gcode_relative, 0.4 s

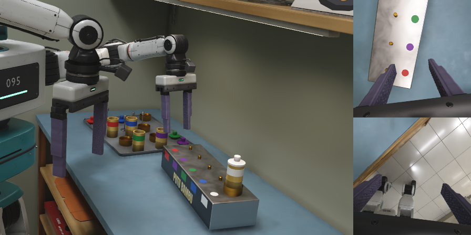R 424 -121 260, 0 0 -100, 0 -100 0, 128. L 423 427 180, 15 -8 -99, -49 -87 -1, 70. Base. Camera 911 -870 637, -34 89 -29, 92 38 9

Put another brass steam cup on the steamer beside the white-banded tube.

T2 G91 G1 X-80.0 Y53.3 Z-20.8 A1.6 B2.5 C0.2 S69.7
